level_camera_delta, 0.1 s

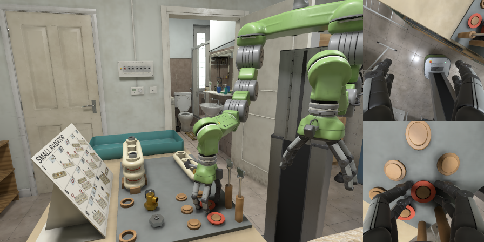R 79 430 653, 0 100 0, 56 0 83, 45, tips 18 -31 146, 18 31 147, -18 31 147, -18 -31 147. L 339 248 504, 0 100 0, -64 0 77, 126, tips 18 74 147, 18 -74 147, -18 -74 147, -18 74 147. Base. Camera 458, 0 21 98, 100 2 0

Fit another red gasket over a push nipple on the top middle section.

R500500500500500500495t500501500i500498500m500499500r500501500 L500500500 B500500500
